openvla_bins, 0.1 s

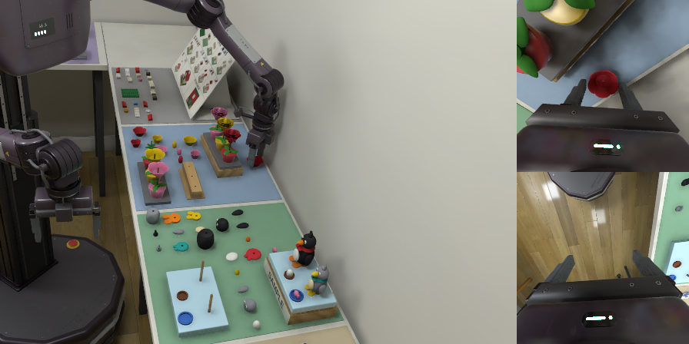R -427 138 1107, -16 79 59, 95 -3 30, 110. L -9 -49 1666, -17 79 59, 44 -47 76, 61. Base. Camera 975, 16 -79 -59

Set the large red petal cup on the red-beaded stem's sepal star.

128 128 128 128 128 128 255 128 129 128 128 128 128 141 128 128 128
